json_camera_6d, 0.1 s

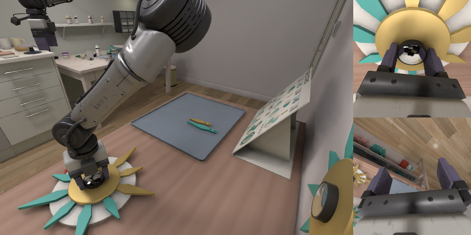R -578 -326 774, -2 86 52, -23 -51 83, 94. L -239 172 494, -2 86 52, 84 -27 48, 55. Base. Camera 451, 2 -86 -52
{"right": {"position": [-0.578, -0.326, 0.774], "rotation": [-0.972, 0.104, -0.210, -0.234, -0.505, 0.831], "gripper": 0.094}, "left": {"position": [-0.239, 0.172, 0.494], "rotation": [-0.550, -0.441, 0.710, 0.835, -0.268, 0.480], "gripper": 0.055}, "base": [0.000, 0.000, 0.000]}

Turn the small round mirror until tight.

{"right": {"position": [-0.578, -0.326, 0.774], "rotation": [-0.972, 0.104, -0.210, -0.234, -0.506, 0.830], "gripper": 0.094}, "left": {"position": [-0.240, 0.177, 0.497], "rotation": [-0.242, -0.505, 0.829, 0.970, -0.107, 0.218], "gripper": 0.045}, "base": [0.000, 0.000, 0.000]}
